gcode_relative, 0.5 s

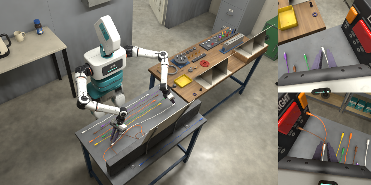R 550 -298 73, 12 -49 -86, -97 -24 0, 19. L 552 364 76, 14 45 -88, 97 -22 4, 19. Base. Camera 1400 -822 1716, -50 45 -74, 63 77 4

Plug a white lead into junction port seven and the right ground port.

T1 G91 G1 X1.1 Y2.3 Z-19.2 A0.4 B0.1 C-11.2 S19.2
T2 G91 G1 X2.4 Y25.2 Z-20.4 A1.9 B1.9 C11.2 S19.3
